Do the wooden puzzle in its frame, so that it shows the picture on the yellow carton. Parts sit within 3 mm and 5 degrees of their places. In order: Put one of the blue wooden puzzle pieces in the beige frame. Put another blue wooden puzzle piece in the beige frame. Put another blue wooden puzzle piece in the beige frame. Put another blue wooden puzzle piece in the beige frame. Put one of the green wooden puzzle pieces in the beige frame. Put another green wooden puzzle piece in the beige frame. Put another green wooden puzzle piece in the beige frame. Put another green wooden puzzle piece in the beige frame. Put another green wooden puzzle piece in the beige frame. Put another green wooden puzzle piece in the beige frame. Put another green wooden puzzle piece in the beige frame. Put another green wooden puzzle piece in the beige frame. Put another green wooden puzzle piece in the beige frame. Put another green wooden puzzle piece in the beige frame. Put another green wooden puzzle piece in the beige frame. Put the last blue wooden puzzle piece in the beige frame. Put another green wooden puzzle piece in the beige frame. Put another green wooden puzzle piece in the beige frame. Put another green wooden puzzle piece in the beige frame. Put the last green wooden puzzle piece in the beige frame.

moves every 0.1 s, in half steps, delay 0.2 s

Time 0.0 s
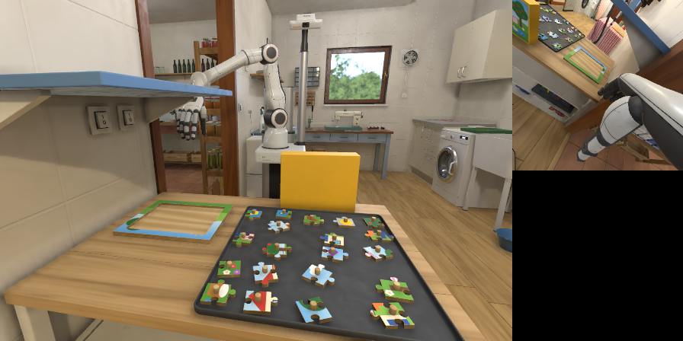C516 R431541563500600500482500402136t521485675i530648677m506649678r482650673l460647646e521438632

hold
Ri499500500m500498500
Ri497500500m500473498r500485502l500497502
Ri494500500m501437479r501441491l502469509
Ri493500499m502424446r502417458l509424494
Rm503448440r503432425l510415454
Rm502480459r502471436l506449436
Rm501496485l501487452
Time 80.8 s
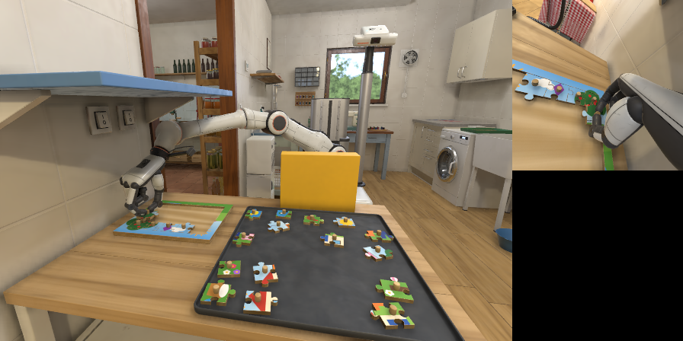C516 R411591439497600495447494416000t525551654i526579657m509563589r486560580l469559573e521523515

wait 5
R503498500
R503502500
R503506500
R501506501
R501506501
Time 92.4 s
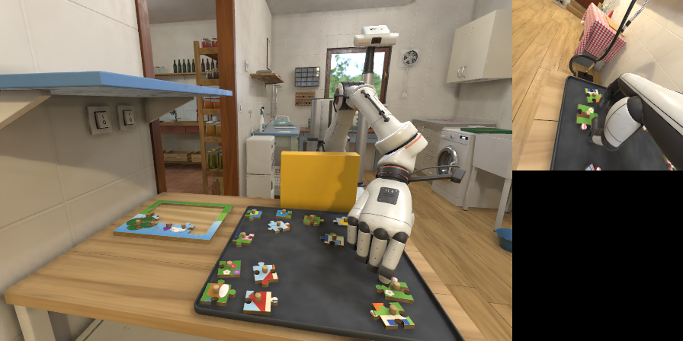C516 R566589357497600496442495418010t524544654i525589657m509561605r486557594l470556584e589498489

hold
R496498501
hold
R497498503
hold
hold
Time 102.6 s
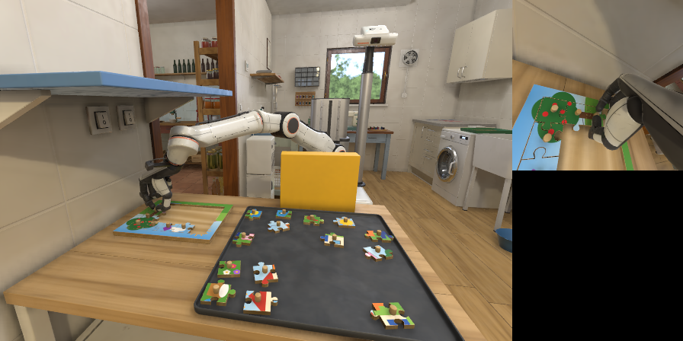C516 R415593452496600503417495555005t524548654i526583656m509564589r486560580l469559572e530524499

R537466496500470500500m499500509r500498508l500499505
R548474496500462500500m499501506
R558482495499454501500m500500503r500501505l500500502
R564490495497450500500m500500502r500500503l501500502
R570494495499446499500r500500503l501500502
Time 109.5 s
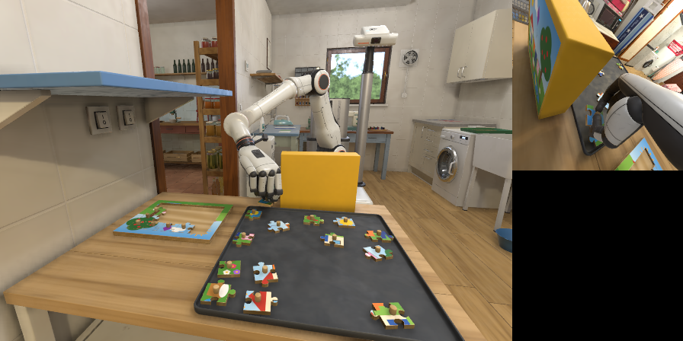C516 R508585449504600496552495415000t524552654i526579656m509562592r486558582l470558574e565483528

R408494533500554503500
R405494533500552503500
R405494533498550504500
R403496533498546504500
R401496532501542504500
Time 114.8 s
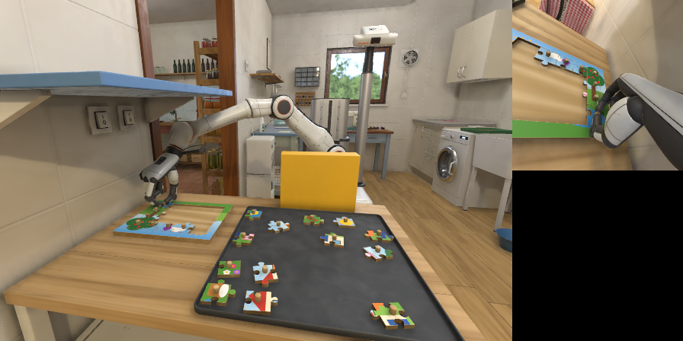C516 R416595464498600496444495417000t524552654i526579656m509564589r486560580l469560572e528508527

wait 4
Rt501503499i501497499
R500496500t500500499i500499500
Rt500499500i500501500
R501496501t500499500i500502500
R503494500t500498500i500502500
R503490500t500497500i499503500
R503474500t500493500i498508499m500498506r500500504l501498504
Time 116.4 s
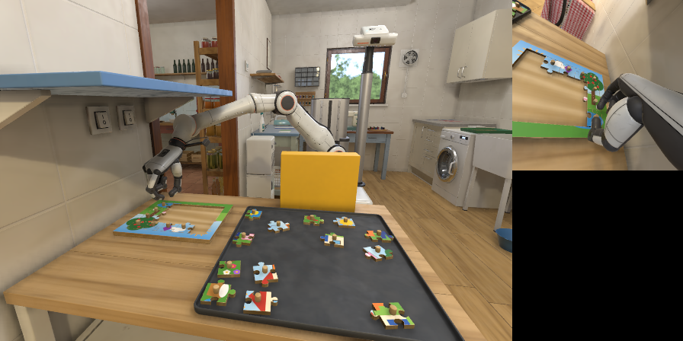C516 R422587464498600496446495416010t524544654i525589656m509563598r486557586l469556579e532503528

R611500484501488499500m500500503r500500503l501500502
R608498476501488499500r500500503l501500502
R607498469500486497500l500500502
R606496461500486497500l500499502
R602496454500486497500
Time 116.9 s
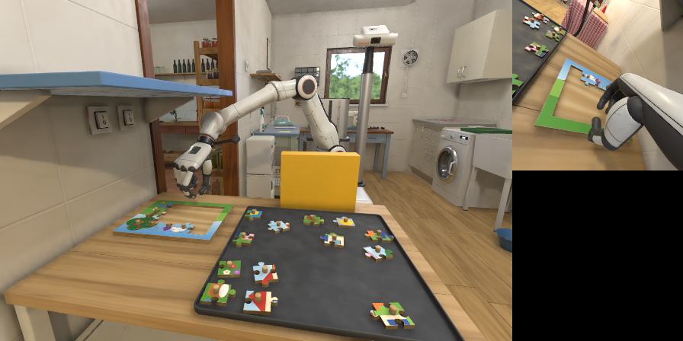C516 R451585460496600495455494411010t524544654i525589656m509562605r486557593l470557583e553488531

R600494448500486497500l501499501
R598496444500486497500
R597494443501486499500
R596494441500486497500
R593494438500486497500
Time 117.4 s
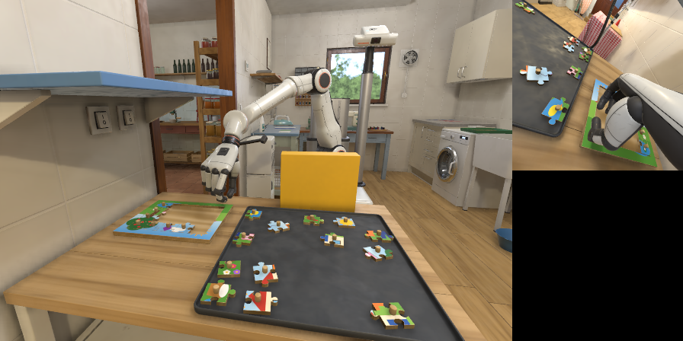C516 R479584447498600495467495406010t524544654i525589656m509562605r486557594l470555585e567481532

R591496437499486499500
R591496437499488499500
R590494438499490499500
R591498437499490499500
R589498437499490499500
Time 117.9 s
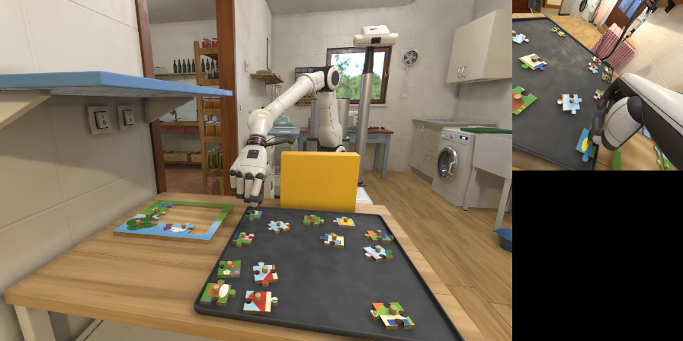C516 R504583430498600496478495402010t524544654i525589656m509562605r486557594l470555585e576479532

R591498437499490499500
R590500438499490499500
R591502440499492499500
R591502437499492499500
R590502438499492499500
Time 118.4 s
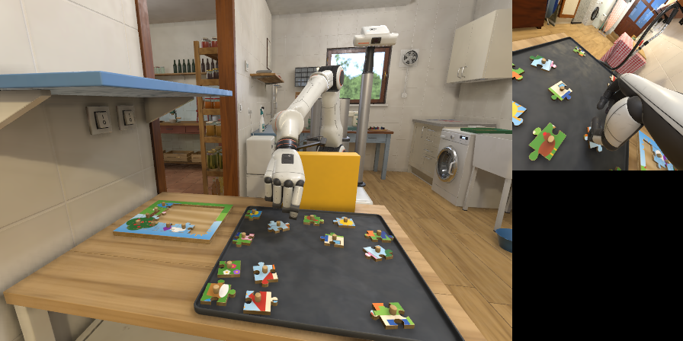C516 R529583413499600496487496401010t524544654i525589656m509562605r486557594l470555585e581479530

R591504440497492500500
R591504440496492498500
R591502440497492497500
R590504441499492499500
R577504450
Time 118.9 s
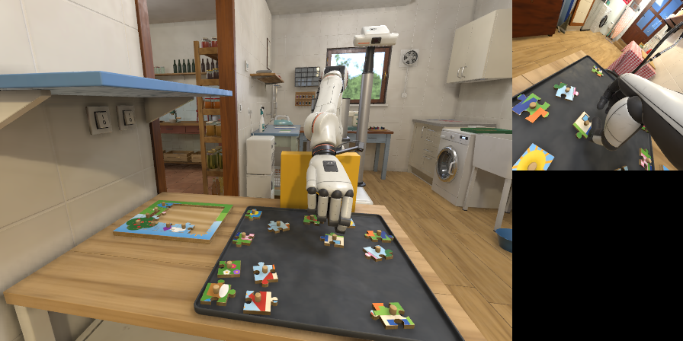C516 R555584397499600496495496400010t524544654i525589656m509562605r486557594l470555585e584480523

R558506463499496499500
R532514479
R514522492
R503514500
hold
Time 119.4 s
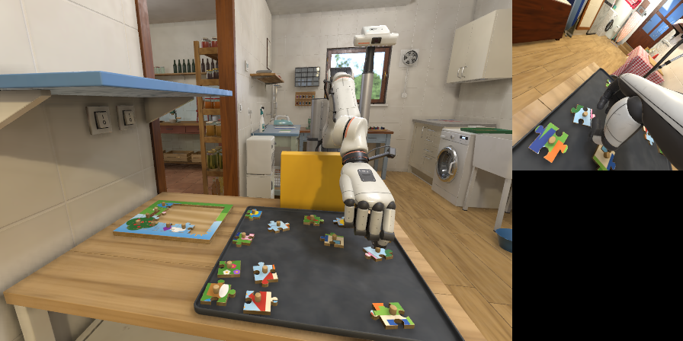C516 R571588386499600496499496400010t524544654i525589656m509562605r486557594l470555585e586483515

hold
hold
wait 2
R497500503
hold
hold
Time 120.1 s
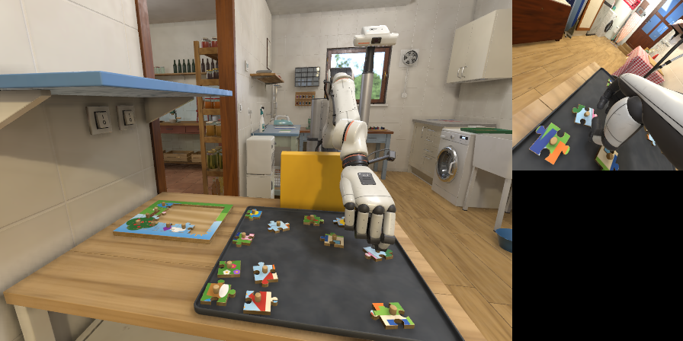C516 R571589386500600496499496400010t524544654i525589656m509562605r486557594l470555585e586483514

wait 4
R511510503t500505500i500496500
R523524504
R525526504i500495500
R518516502t501502500i501495500
R508506503i501495500
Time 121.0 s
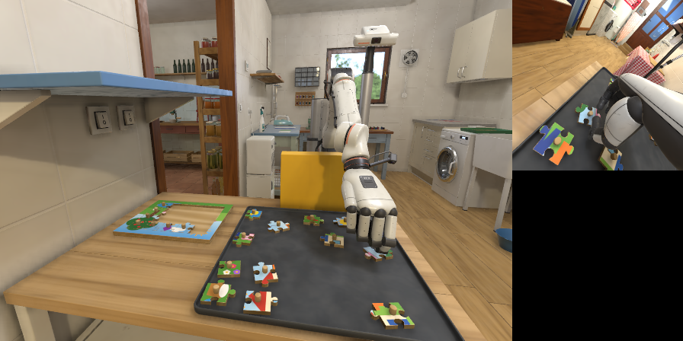C516 R573592387500600496499496400005t524548654i525587656m509562605r486557594l470555585e586483514

Rt500502500i500495500
Rt500503500i500495500
Rt500503500i501495500
Rt500500499i500498498r500500499l500500499
Rt501503498i501496497m500500497r500501497l500501497
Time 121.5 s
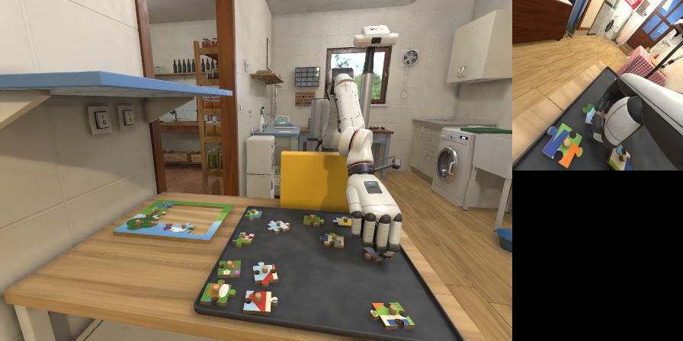C516 R576595387500600496499496400000t524551654i526581657m509562605r486557594l470555585e587483513

R499494501t501506497i501494496m500500495r500500496l501500496
R499474501r500500496l501501496
R493454504500504500500t501507497i501494497m500500495r500500496l501501496
R463452516500516500500m500500496r500500496l501501496
R430462527500528500500m500500496r500501496l500501497
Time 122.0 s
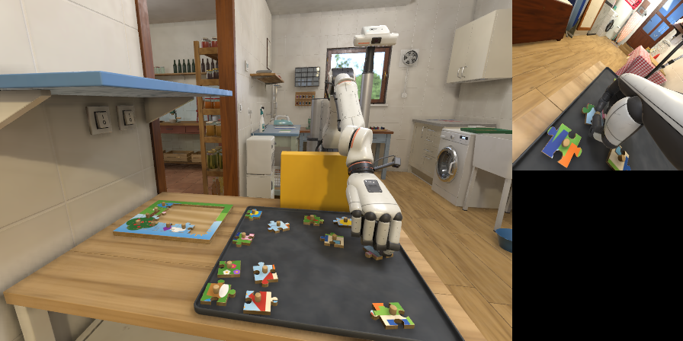C516 R576593387500600496499496400000t525551654i526579656m509562601r486557590l470556581e587483514

R407476535500534500500m500500496r500501496l500501497
R400488539500538500500m500500496r499501496l500501497
R400494539501538501500m500500496r499501496l500501497
R398494537500538503500m500501496l500501497
R397496539500540503500r500502498l500501498
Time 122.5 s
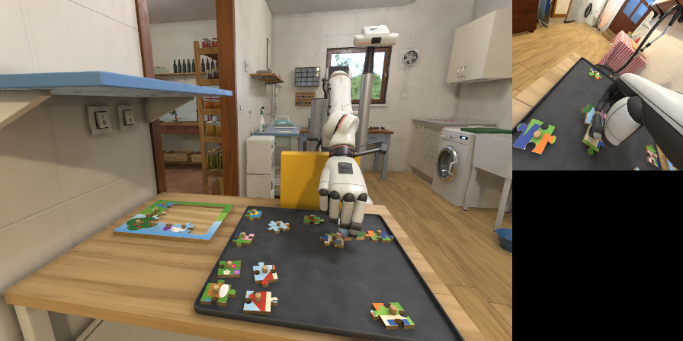C516 R557584393500600495473495404000t525552653i526579656m509562594r486558583l470558575e586480521

R397496539501540501500m500502498
R395496537503540503500
R397498539503540503500r499502499
R397498539503540503500
R397496539500540503500
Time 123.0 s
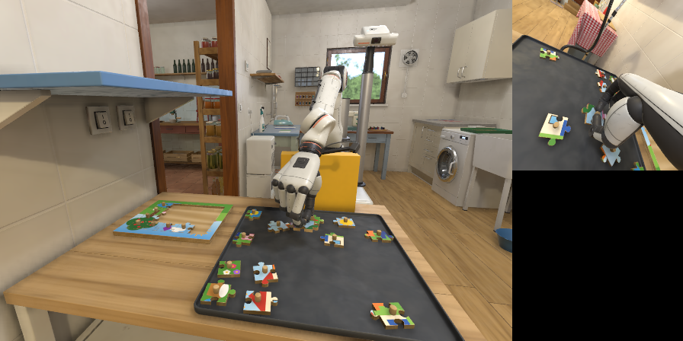C516 R529583402498600496441496420000t525552653i526579656m509564589r486560580l469559572e583480523

R398498537500540503500
R397498539503540503500
R398500537503540503500
R398500537501540504500
R398500537500538503500
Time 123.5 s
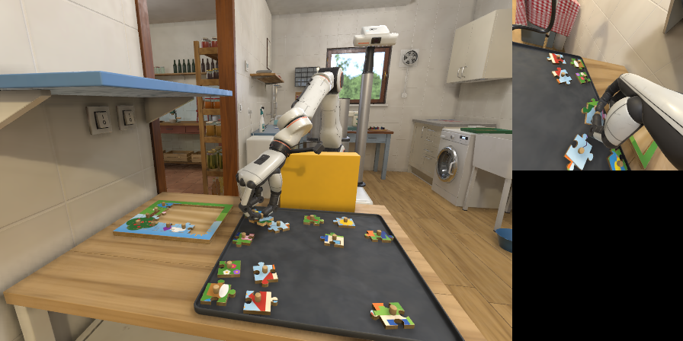C516 R501582412497600497415496447000t525552653i526579656m509564589r485561580l469559572e577482520

R397500539501540501500
R398502537501540501500
R398504537503540503500
R398504537503540503500
R398504537501540501500
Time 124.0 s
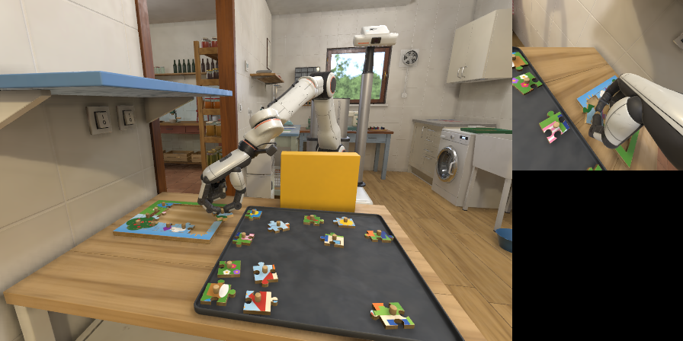C516 R473583422497600498402496481000t525552653i526579656m509564589r485561580l469559572e566488512

R400504539500538503500
R398504537500538503500
R401504537501538501500
R402506536501538501500
R418510530501532501500
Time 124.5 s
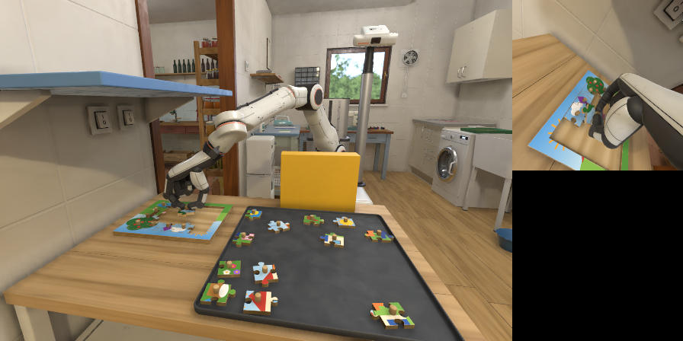C516 R445584431496600500402496518000t525552653i526579656m509564589r485561580l469559572e551500504

R440516523501524501500
R466522513501514504500
R488526505500506503500
R499520501
R501514501
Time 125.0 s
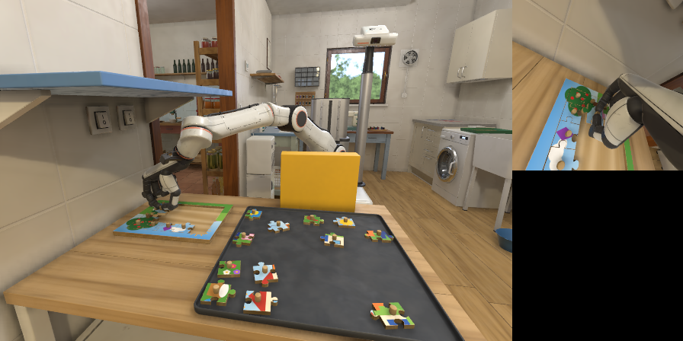C516 R425588438497600502410496543000t525552653i526579656m509564589r485561580l469559572e536518496

R503508500
R503502500501500501500
hold
hold
hold
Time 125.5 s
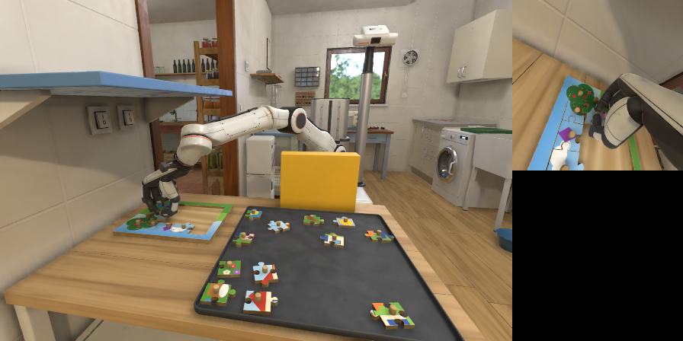C516 R424592438496600502410495544000t525552653i526579656m509564589r485561580l469559572e536519496

hold
R504496502
R506496500
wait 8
R503500503500502500500
R503504503
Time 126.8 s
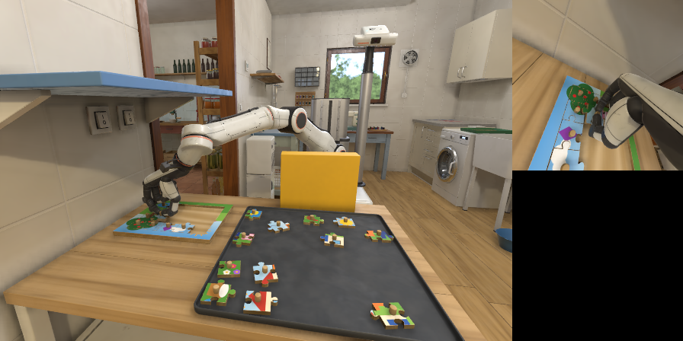C516 R425592438496600502410495544000t525552653i526579656m509564589r485561580l469559572e536519496

R501506501
R501506501
R501506501
R503506500
R503506500
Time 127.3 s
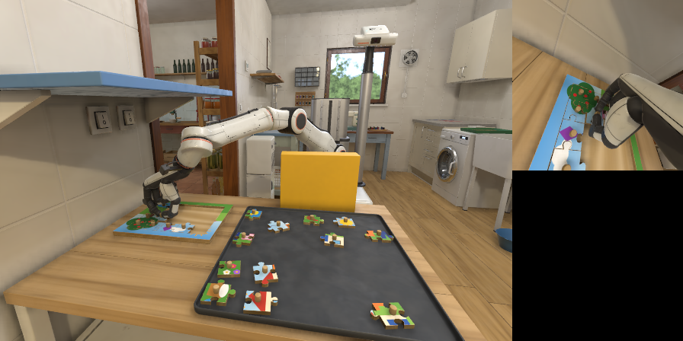C516 R425594438496600503411495545000t525552653i526579656m509564589r485561580l469559572e536520496

hold
R503502503
R503502503
R501496501
hold
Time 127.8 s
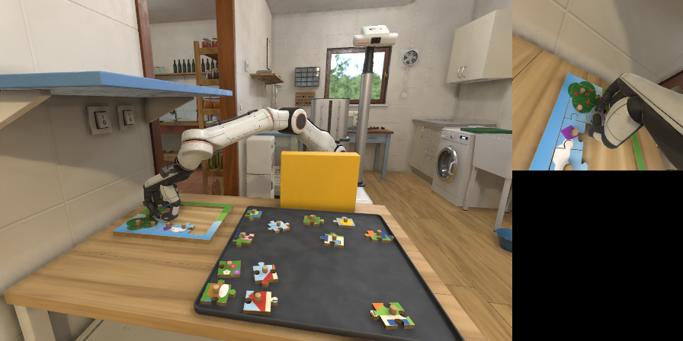C516 R425595438496600503411495545000t525552653i526579656m509564589r485561580l469559572e536520495

hold
hold
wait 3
R501498501500498500500
hold
hold
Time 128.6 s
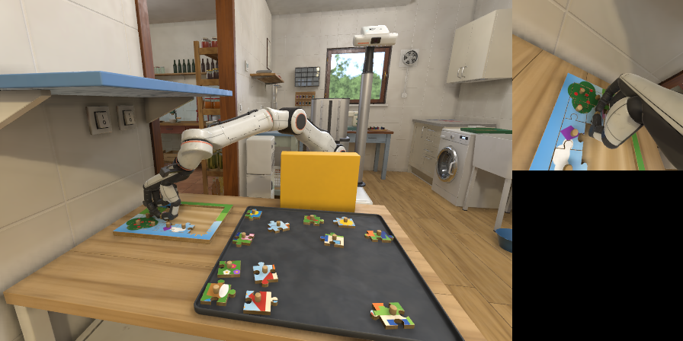C516 R425595438496600503411495545000t525552653i526579656m509564589r485561580l469559572e536520495

hold
Rt500503499i500497499
R503496500t500499500i500499500
R503494500i500501500
Rt500499500i500502500
R501494501t500498499i500502499
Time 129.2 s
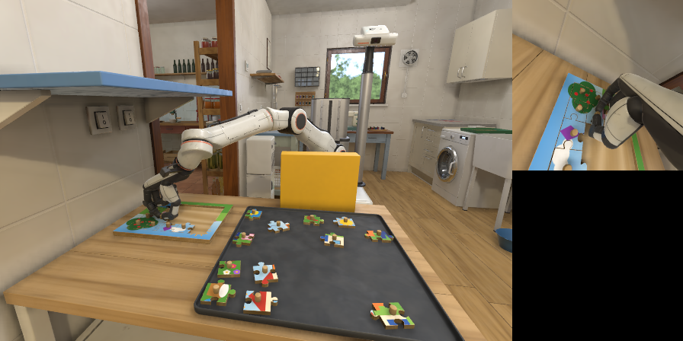C516 R425595438496600503410495544000t525551654i526579656m509564589r485561580l469559572e536520496

R501490501t500497500i500503500
R501476501t500494500i499507500m500498506r500497504l501498504
R508460500500502500500t500496501m500497510r501496505l500498504
R540452496499512501500m500498511r500498508l501497508
R575456490500520500500i500502500m500500508r500499505l500499505
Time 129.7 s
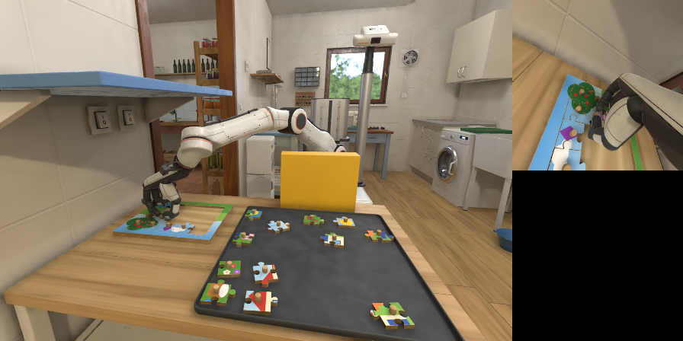C516 R425593438496600503410495544006t525547654i526584656m509564591r485560581l469559573e536520496

R598470485500528500500m500500503l500500504
R604486485501532499500m500500503r500500503l501500502
R608494484501532499500m500500503r500500503l501500502
R608494484501532499500r500500503l501500502
R611496484500532497500r500500503l500500502
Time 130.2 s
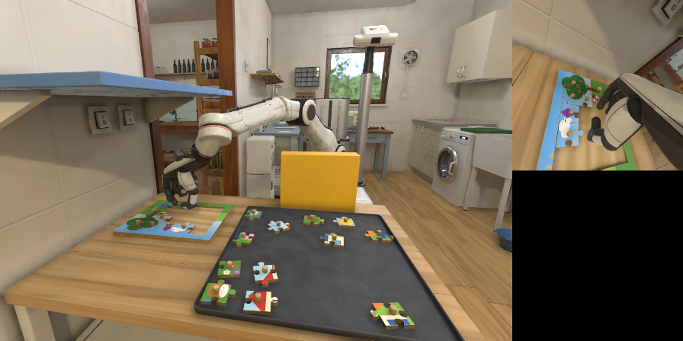C516 R444584435495600502421495561010t524544654i525589656m509561603r486557589l469556581e545511494

R609496486502532496500
R609498486502534496500l501499501
R607500486502532496500r500500501
R607502486502532496500
R609504486503532497500
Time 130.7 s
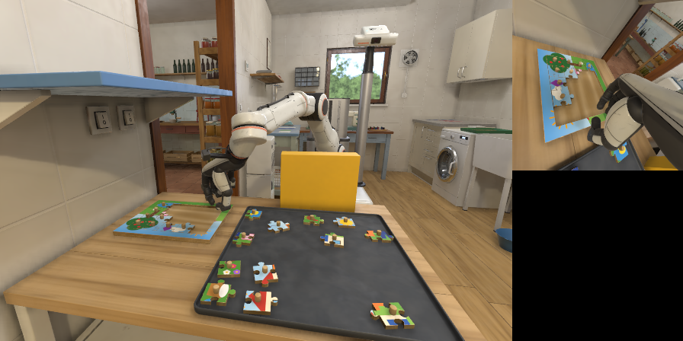C516 R473582431496600503443495582010t524544654i525589656m509561605r486557593l469556584e556507491

R611506484503532497500
R608506484500532497500
R609508486500534497500
R605508487502532496500
R588510489502526496500
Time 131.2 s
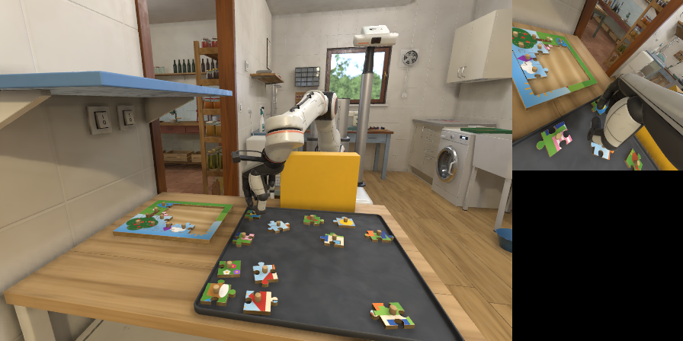C516 R502583427497600504469495595010t524544654i525589656m509561605r486557594l470555584e564506487

R568512491500522497500
R540520496500514497500
R518526499
R506518503
hold
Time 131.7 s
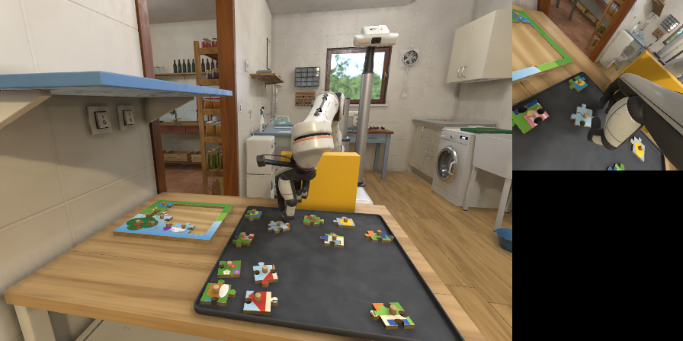C516 R523586424498600505491495600010t524544654i525589656m509561605r486557594l470555584e569507484

hold
hold
hold
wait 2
R497500503
hold
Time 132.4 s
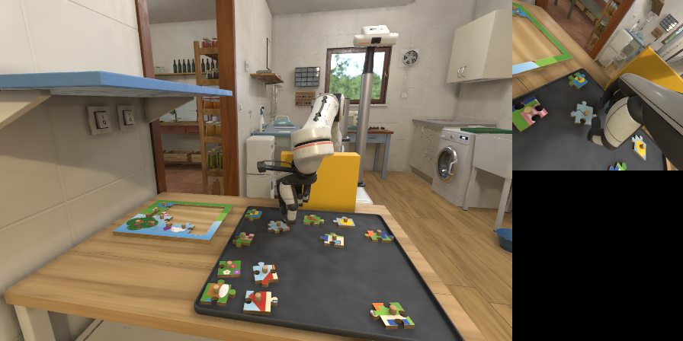C516 R524589424499600505492495600010t524544654i525589656m509561605r486557594l470555584e569508484

hold
R501498501
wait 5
R487512501t500505500i500495500
R476524501
R476526501500500497500i500495500
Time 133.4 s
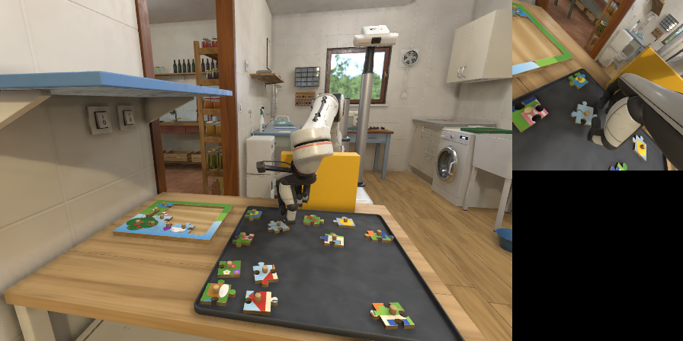C516 R523589424499600505492495600010t524544654i525589656m509561605r486557594l470555584e568508484

R483518499t500502500i501495500
R492508500t500502500i501495500
Rt500503500i501495500
Rt500503500i500495500
Rt500500499i500499499
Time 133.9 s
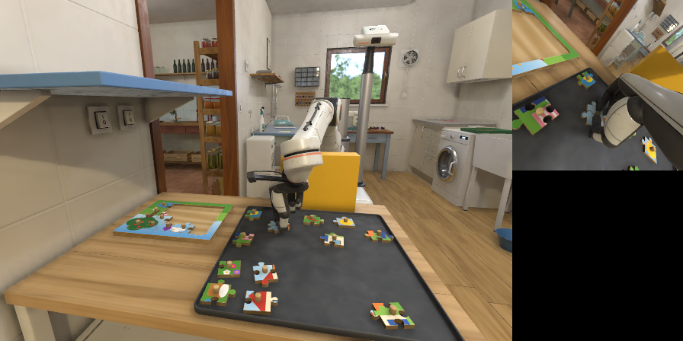C516 R519595423500600505491495599000t525550654i526582657m509561605r486557594l470555584e565511481

Rt500503498i500497497m500500497r500500497l500501498
Rt501506497i501494496m500499495r500500496l501500496
R500494503r500500496l501501496
R500476503t501507498i501494498m500500495r500500496l501501496
R494458503m500500495r500500496l501501496
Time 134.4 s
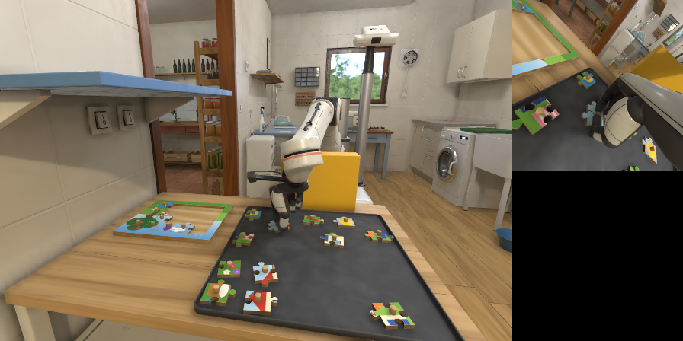C516 R519595423500600505491495600000t524551654i526579656m509561602r486557591l470556582e565511482

R466452507500490500500i501493497m500500496r500501496l500501497
R434458512500478500500t501507497m500500496r500501496l500501497
R412470517500470500500m500500496r500501496l500501497
R403484519500468503500m500500496r500501496l500501497
R402492518500468503500m500501497l500501497
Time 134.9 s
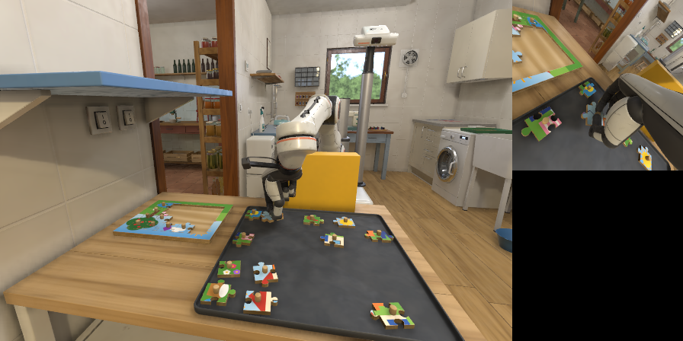C516 R511585424500600505483495598000t524552654i526579656m509561595r486558585l470558576e564510483

R402492518500466503500m500502498r499502498
R402494518500466503500
R399496518498466504500m500502498r499502499
R399498518497466503500
R400500519497466503500
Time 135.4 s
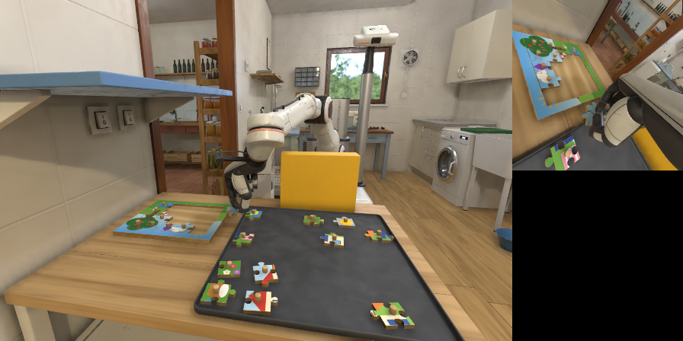C516 R484583429499600505454495589000t524552654i526579656m509563590r486559580l469559573e557510487

R399500518498466504500
R399502518498466504500
R403504516497468503500
R403506516496468504500
R419512513497472506500
